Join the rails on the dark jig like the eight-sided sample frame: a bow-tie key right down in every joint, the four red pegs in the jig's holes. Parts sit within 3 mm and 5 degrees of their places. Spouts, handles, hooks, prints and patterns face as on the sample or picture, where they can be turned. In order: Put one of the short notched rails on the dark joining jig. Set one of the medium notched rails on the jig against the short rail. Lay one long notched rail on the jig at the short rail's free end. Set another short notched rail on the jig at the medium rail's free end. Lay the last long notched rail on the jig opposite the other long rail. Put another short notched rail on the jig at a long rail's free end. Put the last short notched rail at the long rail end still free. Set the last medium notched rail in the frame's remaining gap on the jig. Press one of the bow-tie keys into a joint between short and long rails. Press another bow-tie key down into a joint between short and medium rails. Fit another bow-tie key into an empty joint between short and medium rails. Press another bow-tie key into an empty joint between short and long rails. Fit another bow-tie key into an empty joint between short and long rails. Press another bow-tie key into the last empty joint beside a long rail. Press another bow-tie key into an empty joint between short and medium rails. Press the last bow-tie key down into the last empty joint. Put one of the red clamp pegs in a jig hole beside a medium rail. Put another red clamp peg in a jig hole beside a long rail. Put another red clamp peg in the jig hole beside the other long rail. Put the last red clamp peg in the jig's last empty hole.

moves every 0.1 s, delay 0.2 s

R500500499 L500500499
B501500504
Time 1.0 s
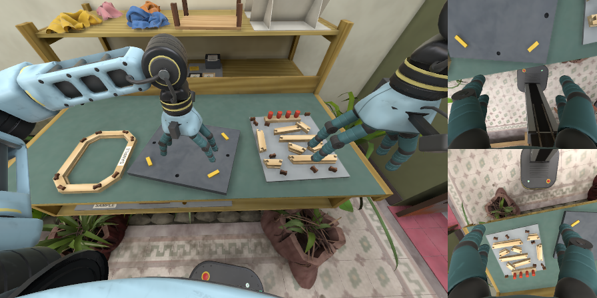C550 R560561297500600500401500515112t519434631i519566631m481566631r481434631e606505236 L475582317500600500599500485111t519566631i519434631m481434631r481566631e402540298 E509550

B504500513
B509499527
B514499540
R499500501 L499500501 B518499551
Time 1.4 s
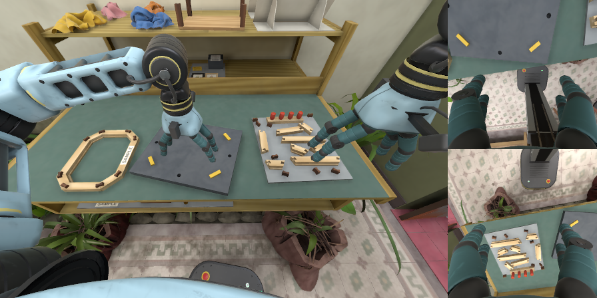C550 R560561298500600500401500515112t519434631i519566631m481566631r481434631e606505237 L475582317500600500599500485111t519566631i519434631m481434631r481566631e402540299 E509550

B520500560
B523500568
B524499573
B525499575
